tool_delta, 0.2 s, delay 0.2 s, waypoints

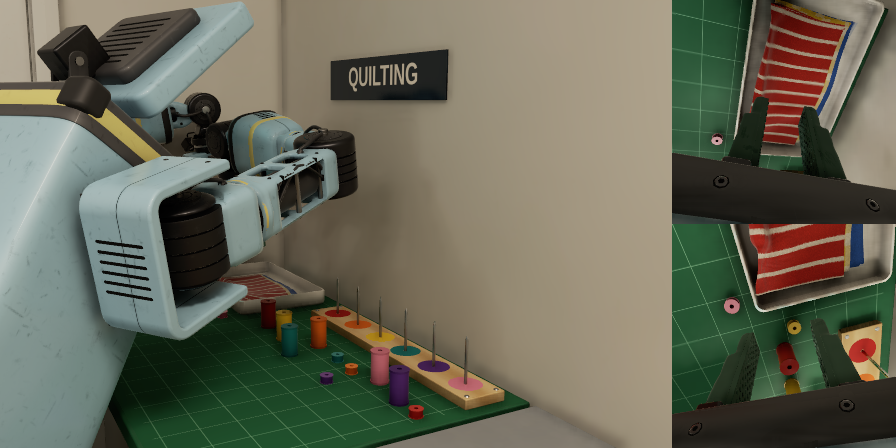R -173 276 1367, 13 99 7, 86 -15 48, 45. L -251 222 1530, 15 98 9, 86 -17 47, 28. Base. Camera 418, 0 17 99, 100 0 0

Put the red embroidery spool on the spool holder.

R501499500501500500500 L500500500501500500500 B484501508
